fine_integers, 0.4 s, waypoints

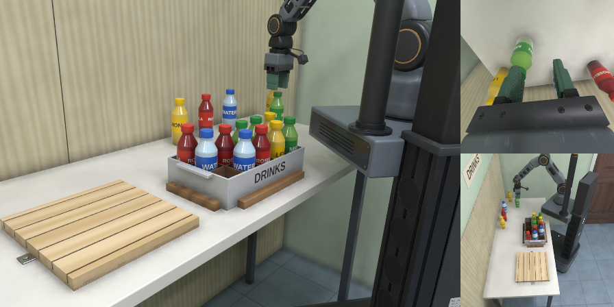R 470 193 176, 0 0 -100, -61 80 0, 48. Base. Camera -778 630 388, 92 -21 -33, -21 -98 4
46956,19262,17647,-10030,29756,52,4794,0,0,0

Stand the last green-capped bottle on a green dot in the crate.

51429,17396,16665,-10013,29719,-7,4794,18,1,5
